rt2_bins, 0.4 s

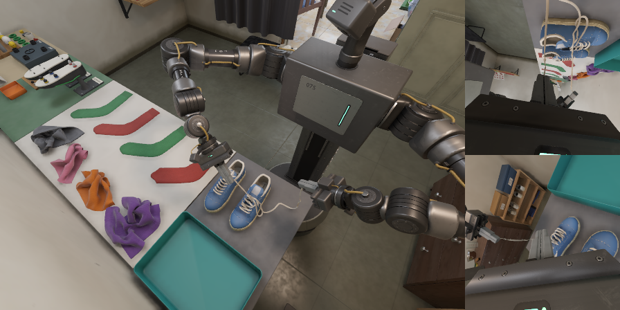R 530 -104 267, 13 74 -65, 66 -56 -50, 0. L 380 93 253, -8 -82 -57, 100 -9 0, 0. Base. Camera 767 147 920, -41 -39 -83, -65 76 -4

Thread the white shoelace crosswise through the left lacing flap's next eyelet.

0 128 128 128 128 128 128 254 172 142 76 129 129 174 254 128 128 128
